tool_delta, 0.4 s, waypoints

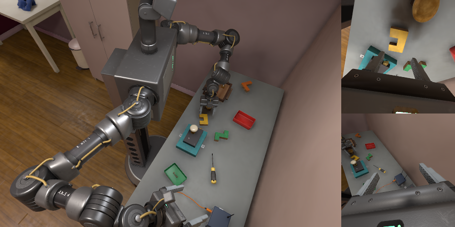R 75 666 115, 79 52 31, 52 -33 -78, 110. L 257 1072 734, -2 96 -27, 100 0 -7, 72. Base. Camera 1173, 1 83 56, 100 -2 0

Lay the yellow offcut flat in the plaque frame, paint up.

R501500500 L489493551499500497500 B500500501
